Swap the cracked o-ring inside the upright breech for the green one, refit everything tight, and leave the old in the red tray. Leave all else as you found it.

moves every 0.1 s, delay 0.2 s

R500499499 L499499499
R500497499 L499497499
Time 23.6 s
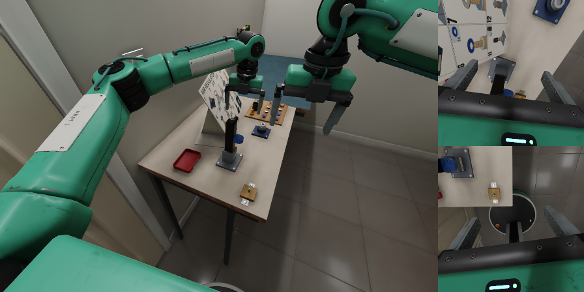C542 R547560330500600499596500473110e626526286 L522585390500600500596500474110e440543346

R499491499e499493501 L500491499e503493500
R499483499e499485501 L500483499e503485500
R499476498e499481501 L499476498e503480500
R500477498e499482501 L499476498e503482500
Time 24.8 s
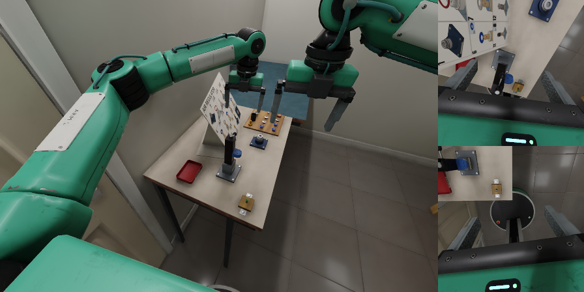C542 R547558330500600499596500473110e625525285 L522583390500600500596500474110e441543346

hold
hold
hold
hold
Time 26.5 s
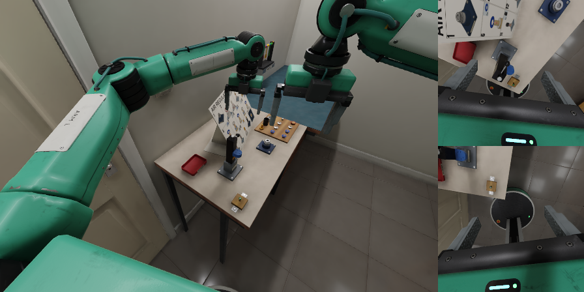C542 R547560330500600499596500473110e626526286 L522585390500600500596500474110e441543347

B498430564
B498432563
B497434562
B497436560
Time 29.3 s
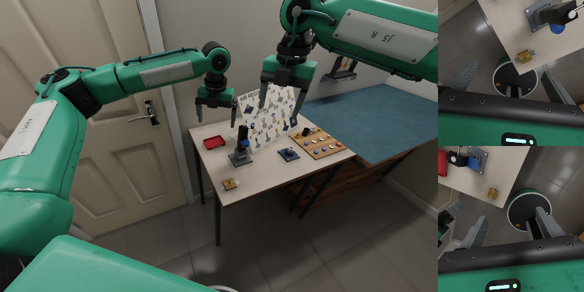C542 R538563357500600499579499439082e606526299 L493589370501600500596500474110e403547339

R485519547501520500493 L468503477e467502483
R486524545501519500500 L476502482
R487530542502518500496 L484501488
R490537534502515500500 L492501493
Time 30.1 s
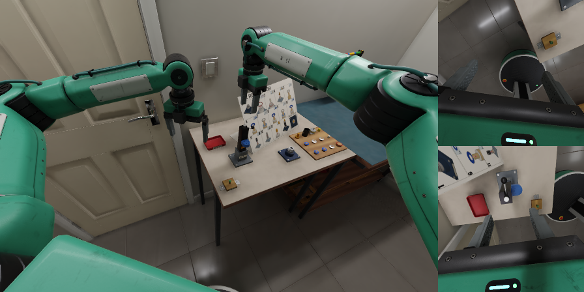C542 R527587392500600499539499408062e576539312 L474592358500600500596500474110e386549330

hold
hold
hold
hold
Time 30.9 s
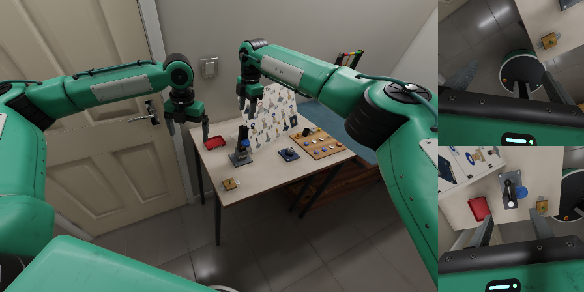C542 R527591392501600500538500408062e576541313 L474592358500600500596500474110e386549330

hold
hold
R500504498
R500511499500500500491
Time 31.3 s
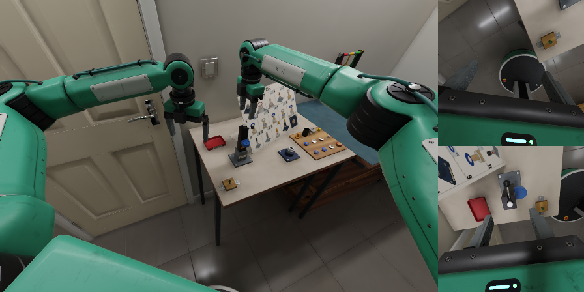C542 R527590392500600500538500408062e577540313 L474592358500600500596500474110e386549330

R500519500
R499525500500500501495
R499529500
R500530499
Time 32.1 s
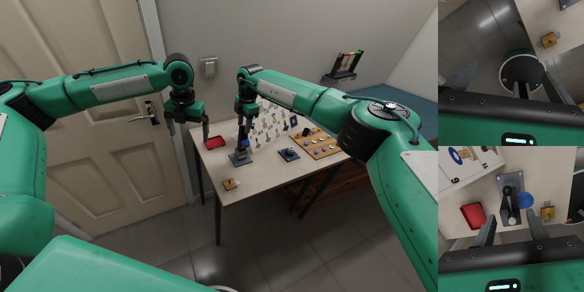C542 R526611393500600500538500408051e577550314 L474592358500600500596500474110e386549330

R501505498
R501501498
hold
hold
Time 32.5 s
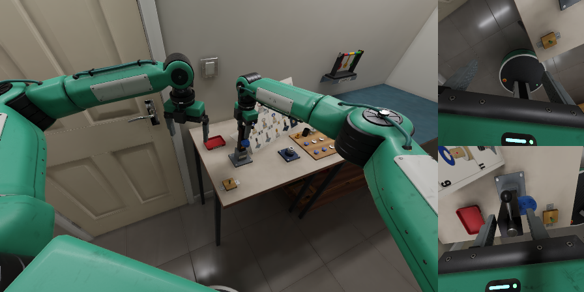C542 R526616393500600500538500408051e577554314 L474592358500600500596500474110e386549330

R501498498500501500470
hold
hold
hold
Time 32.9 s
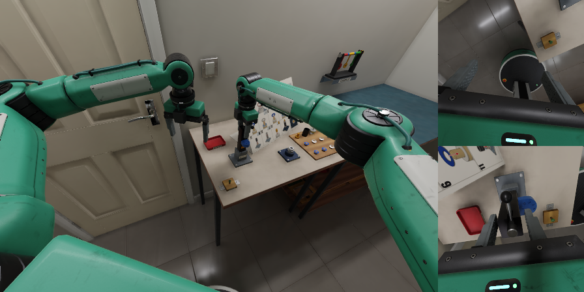C542 R526616393500600500538500407032e577554314 L474592358500600500596500474110e386549330

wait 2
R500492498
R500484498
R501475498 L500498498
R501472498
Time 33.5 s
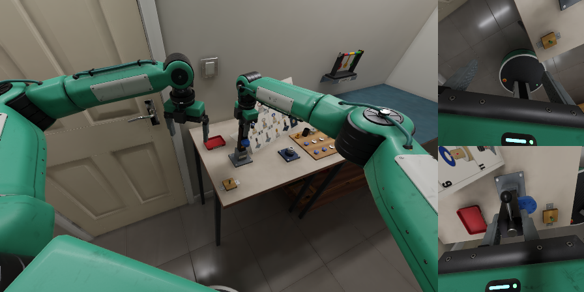C542 R526613393500600500538500407032e577552314 L474592358500600500596500474110e386549330

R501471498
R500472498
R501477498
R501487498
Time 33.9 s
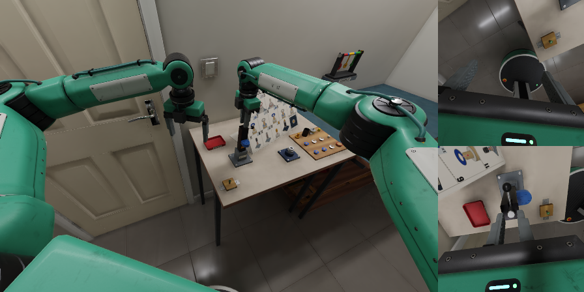C542 R526602393500600500538500407021e577548314 L474592358500600500596500474110e386549330

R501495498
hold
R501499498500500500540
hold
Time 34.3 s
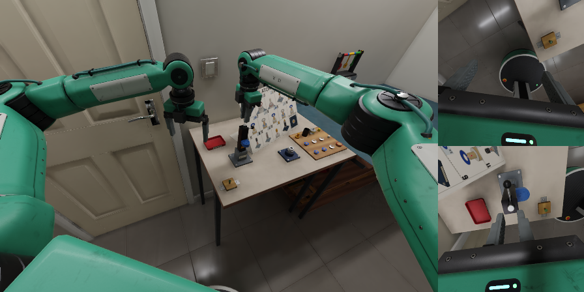C542 R526598393500600500538500407021e576545313 L474592358500600500596500474110e386549330

hold
hold
hold
hold
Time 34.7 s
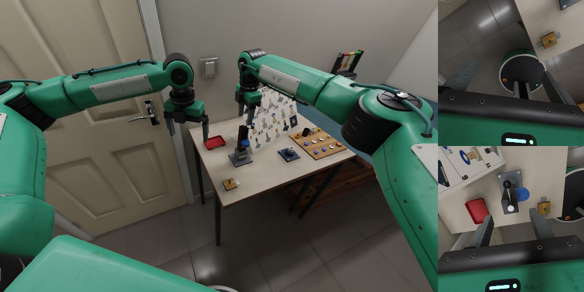C542 R526598393500600500538500407061e576545313 L474592358500600500596500474110e386549330

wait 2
R501504498500500500497
R501511499500500500491
R502520499
R502526500501499500500
R501529499
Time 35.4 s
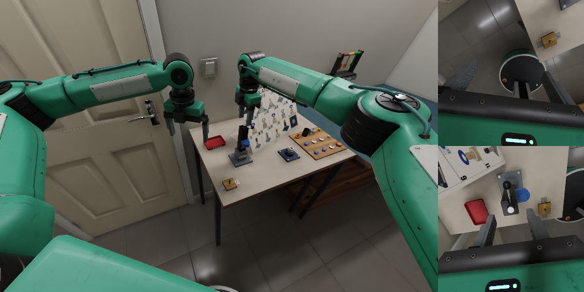C542 R526601393500600500538500407052e576547314 L474592358500600500596500474110e386549330

R501528498
R501522498
R500513499
R500506498
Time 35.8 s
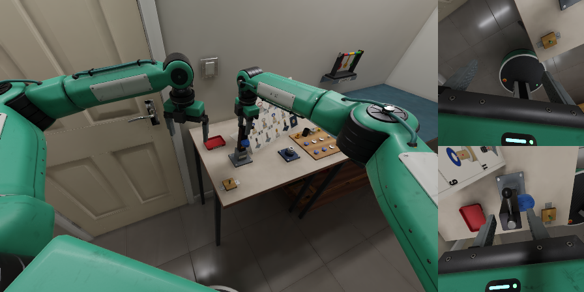C542 R526613393500600500538500408052e577552314 L474592358500600500596500474110e386549330

hold
hold
hold
R501499499500500500469
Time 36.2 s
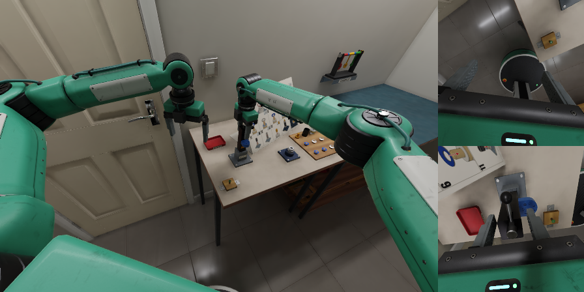C542 R526617393500600500538500408052e577555314 L474592358500600500596500474110e386549330

hold
hold
hold
hold
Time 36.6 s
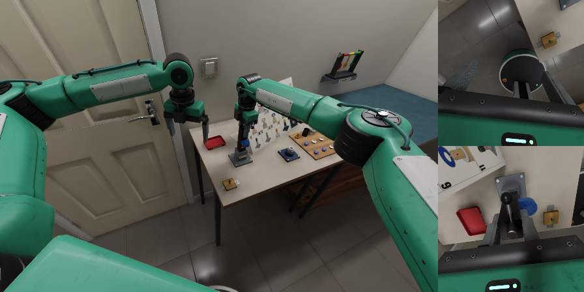C542 R526617393500600500538500408032e577555314 L474592358500600500596500474110e386549330

hold
R501492498
R501484498
R501475498
R500469498
R500468498
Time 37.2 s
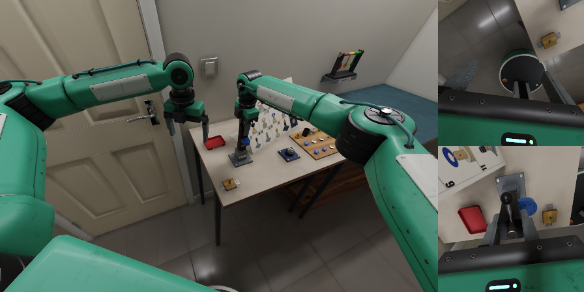C542 R526613393500600500538500408032e577553314 L474592357500600500596500474110e386549329

R501470498
R501475498
R501480498
R500489498
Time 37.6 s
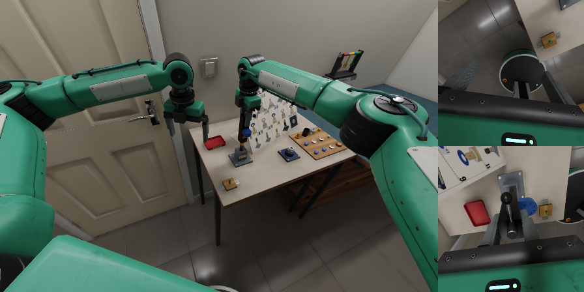C542 R526600393500600500538500408032e577547313 L474592357500600500596500474110e386549330

R501495498
hold
hold
R502491498
R505482497 L502499499500501500496
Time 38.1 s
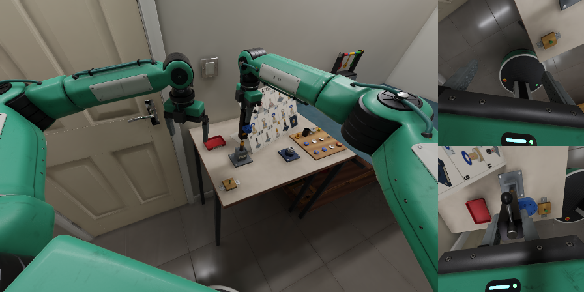C542 R526597393500600500538500408032e576544313 L474592357500600500596500474110e386549330

R513472496500501500500 L506498502500506500500
R524467495500502500500 L513497506500514500484
R535469494500503500500 L524498513500525500500
R541476493500503500500 L534499519501536500486
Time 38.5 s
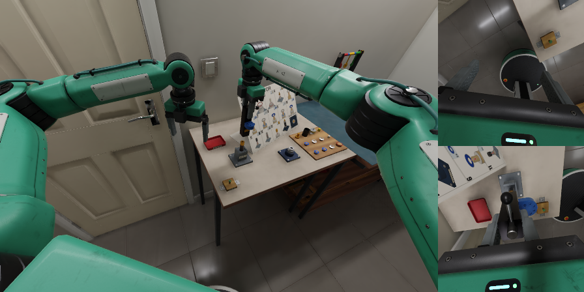C542 R530589392500600500537500407032e580539312 L476591359501600500594499467096e389549331

R545481493500503500500 L540501523501542500500e540502520
R547485493500504500500 L542503525500545500487e544500519
R547489492500504500500 L541506525501546500500
R547492492500504500500 L541507525501546500486
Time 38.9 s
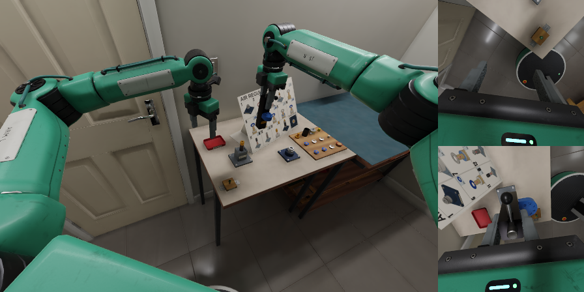C542 R546580391500600500534500406032e590536309 L488592367500600500569499428080e401549338

R547495492500504500500 L541510525501546500500
R547499492500503500500 L541514525501545500487e547507510
R546504492500503500500 L541519525501545499500e548509508
R542508493500504500500 L539525524501543499493e549512506
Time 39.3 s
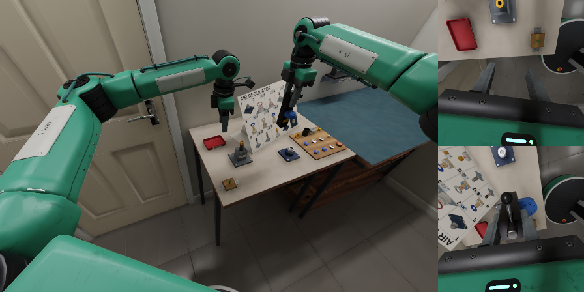C542 R566577389500600500528500404032e603535303 L506595379500600499507499400053e420551345

R529509495 L532533520501537500500
R514509497 L524536515501528500500
R504504498 L513530508501517499500
R499500498 L503520502
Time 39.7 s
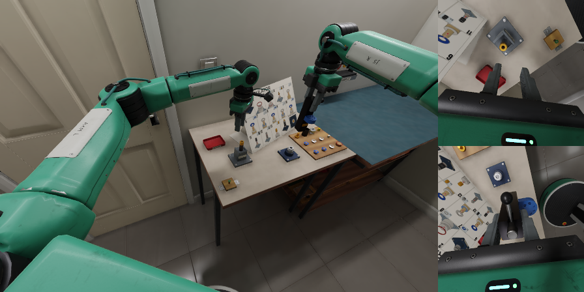C542 R583581386499600500523500403032e613537298 L522606390500600499446499416033e438556347

L498509500501501500500
hold
hold
hold
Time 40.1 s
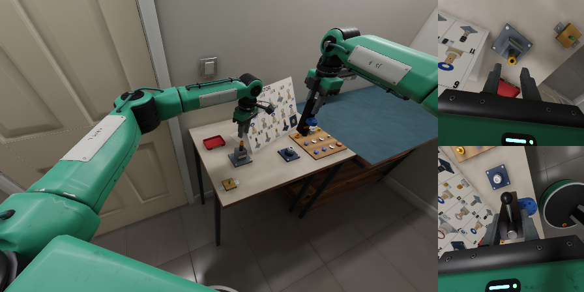C542 R585583386500600500524500403032e615538298 L526616392500600500434500425033e444561347

hold
hold
R497497499 L498499498
hold
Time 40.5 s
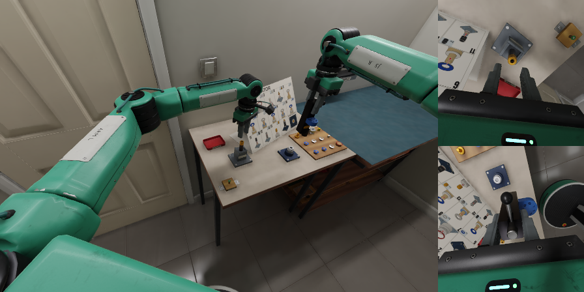C542 R585583386500600500524500403032e614538298 L526616392500600500434500425033e444561347

L498499499
hold
hold
L499500498500506500500
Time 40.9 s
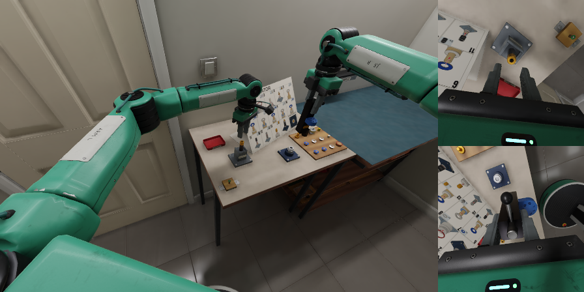C542 R584583386500600500524500403032e614538298 L526616392500600500434500425033e443561347

L499501498500514500497
L499502499500521500500
L500503499500527500500e503500499
L500504498500536500500
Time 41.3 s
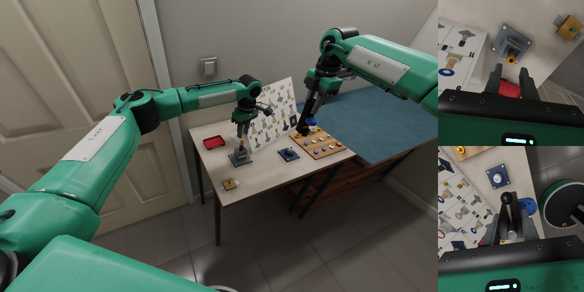C542 R584583386500600500524500403032e614538298 L525617392500600500424500435030e443562347

L500505498500543500500
L499506498499546500500
L499506498499547500500e505503500
L499506498500547500500e504503500
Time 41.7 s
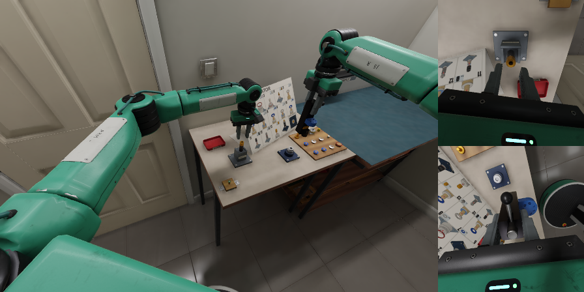C542 R584584386500600500524500403032e614538298 L526620392500600500401500487030e443563347

L500505498500546499500e504504500
L499505498500540499500e503504500
L499504498500532500500e502503499
L499503498500523500500e504502500
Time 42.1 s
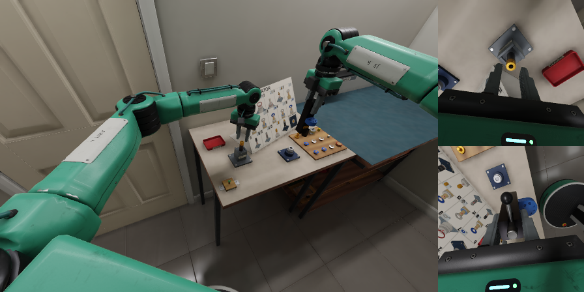C542 R584583386500600500524500403032e614538298 L526623392500600500419500559030e443564347

L500501499500516500500
L499499499500509500500
L499499498
hold
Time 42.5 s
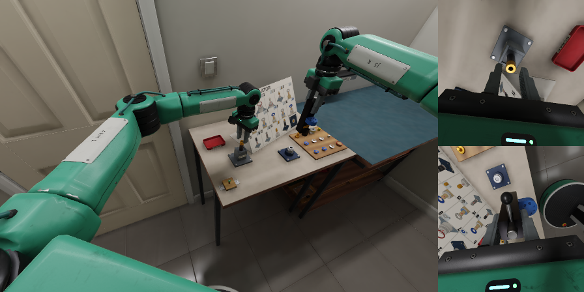C542 R584583386500600500524500403032e614538298 L526624392500600500437500578030e443564347

hold
L500503499
L500508499
L499510498
L499509499
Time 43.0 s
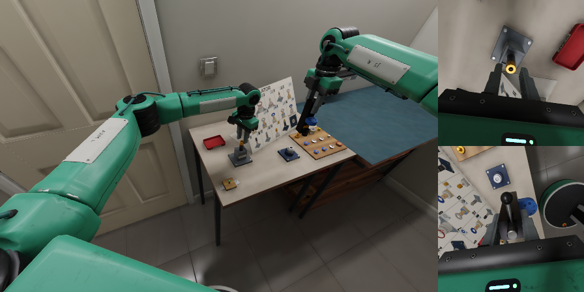C542 R584583386500600500524500403032e614538298 L526625392500600499438500578030e444565347

L499505499
hold
hold
L499498499500500500470
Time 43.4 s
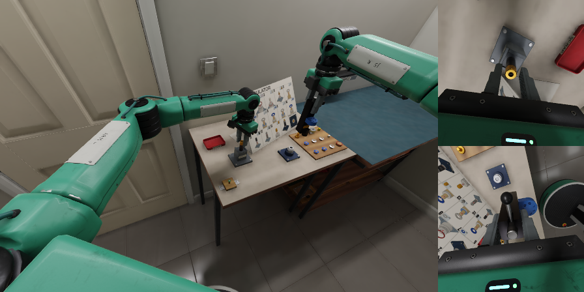C542 R584583386500600500524500403032e614538298 L526629391500600499438500578030e444566347

hold
hold
hold
L500499499501499500500
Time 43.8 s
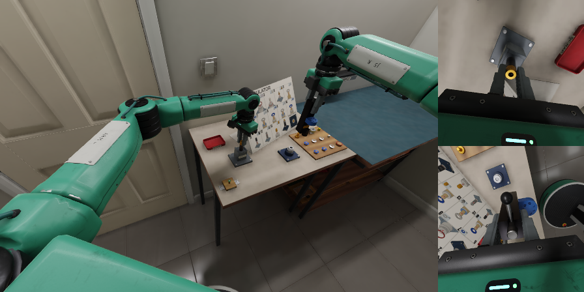C542 R584583386500600500524500403032e614538298 L526629392500600499438500578019e444566347

L500499499501493500500
L500499499500488499500
L500499499500491499500
hold
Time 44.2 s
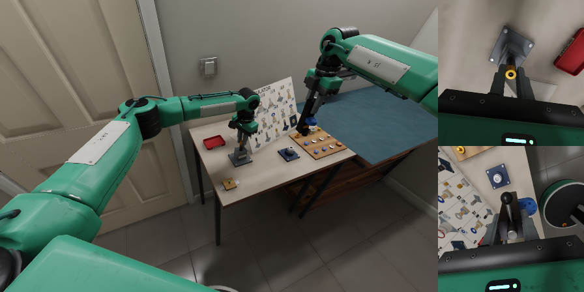C542 R584583387500600500524500403032e614538298 L526629392500600500431500572019e444566347

L499499498500499500500
hold
L499499498500498500500
L499499498500488500500
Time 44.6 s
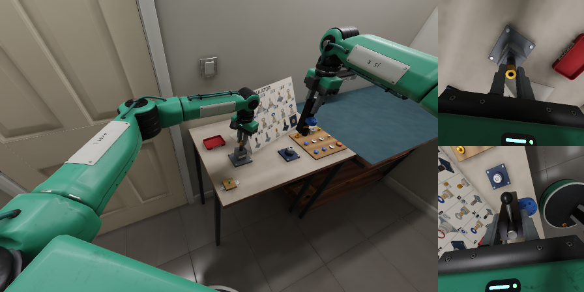C542 R584583386500600500524500403032e614538298 L526629392500600500429500570018e443567347

L499499498500475500500
L499499499500461500500e505500500
L499499499500450500500
L499499499501444500500
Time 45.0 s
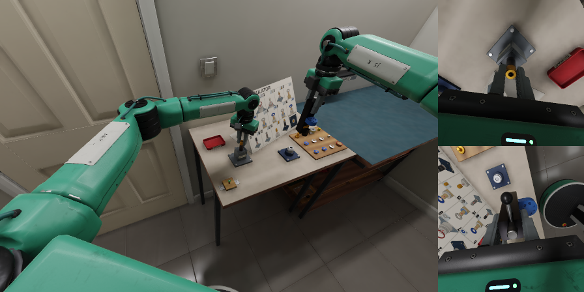C542 R584583386500600500524500403032e614538298 L526629391500600500413501549018e443567347

L499499499500444500500e504501500
L499499499500444500500
L499499499501444501500
L499499499500444500500
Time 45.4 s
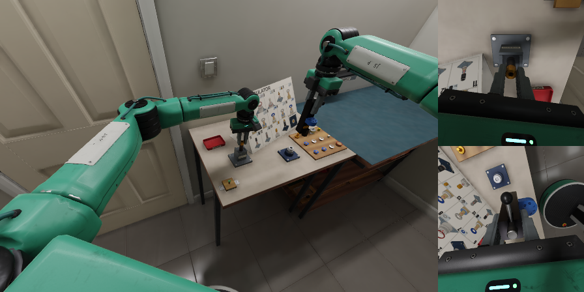C542 R584583386500600500524500403032e614538298 L526629392501600500405501469018e443567347

L499499499500444500500e503502499
L498499499500443500500
L498499498500444500500
L498499498500444501500e504503499
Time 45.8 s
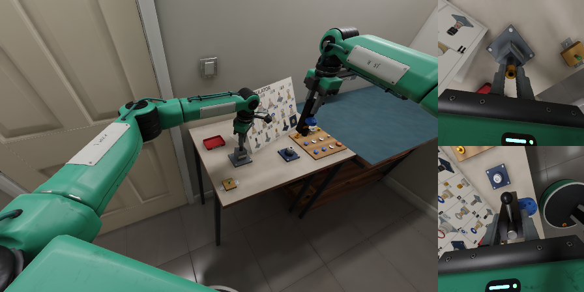C542 R584583386500600500524500403032e614538298 L526629392501600500472500404018e443568347

L498499498500444501500
L498499498500444500500e504501500
L498499498500444500500
L498499498500444501500
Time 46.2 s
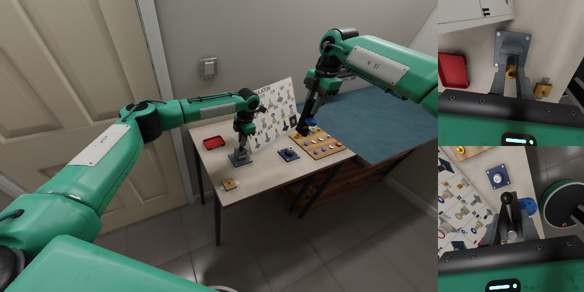C542 R584583386500600500524500403032e614538298 L526629392501600500554500416018e443569347

L498499498500444501500e504502499
L498499497501444500500
L499499497501444500500
L499499497500444500500e504505499
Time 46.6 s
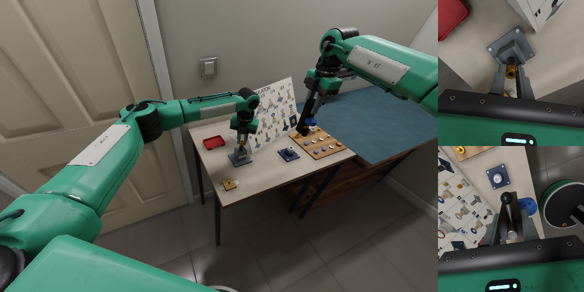C542 R584583386500600500524500403032e614538298 L526629392500600500599500485018e443570346

L499499497500444500500
L499499497500444500500e506503500
L499499497500444500500
L499499497500444500500
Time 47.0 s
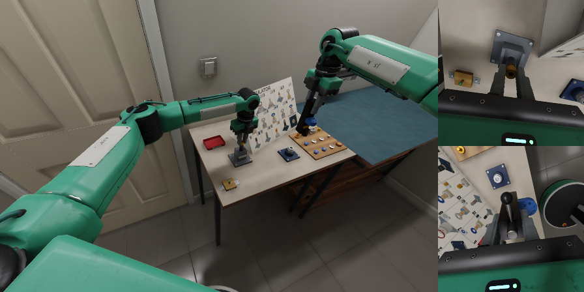C542 R584583386500600500524500403032e614538298 L526629392500600500576500565018e443571346

L499499498500446500500e504503499
L499499498500456500500
L499499498500469500500
L500499498500483500500
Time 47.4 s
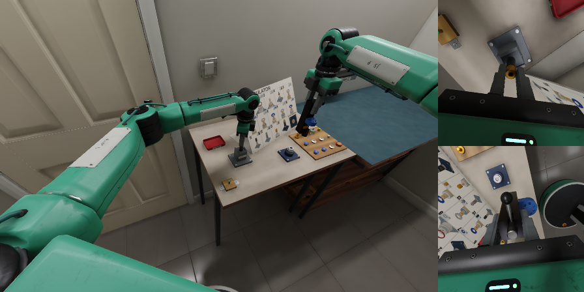C542 R584583386500600500524500403032e614538298 L526629392500600500515500599018e443572346

hold
hold
hold
L499499498500500500510
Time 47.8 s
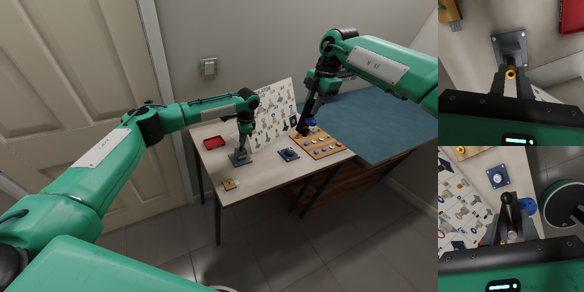C542 R584583386500600500524500403032e614538298 L526629392500600500494500600018e444573346

L499499498500500500508
hold
L499498499
L499498499500502500500
L499499499500512500500
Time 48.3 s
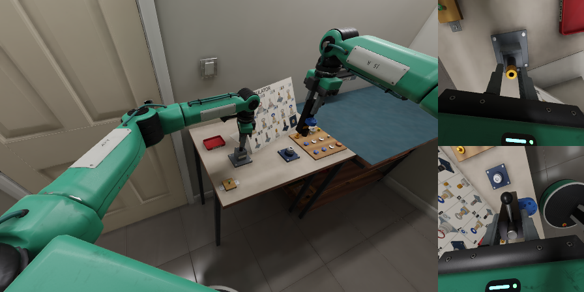C542 R584583386500600500524500403032e614538298 L526629391500600500494500600026e444573346

L500499499500525500500
L500499499500540500500e503496500
L499498499500551500500
L499498499500555500500
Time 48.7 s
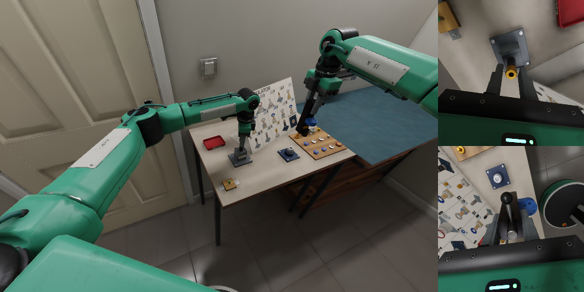C542 R584583386500600500524500403032e614538298 L526629392500600500521501598026e444572346

L499499499500557500500e503497500
L499499499499557500500
L499498499499557500500
L500499498500558500500e503498500
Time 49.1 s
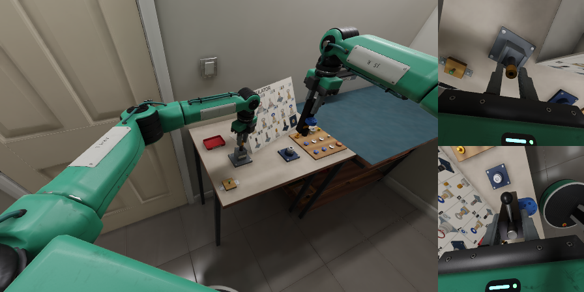C542 R584583386500600500524500403032e614538298 L526629392499600500587500549026e444571347

L500499498500558500500
L499499498499557500500
L499499499499557500500e504498500
L499499499500556500500
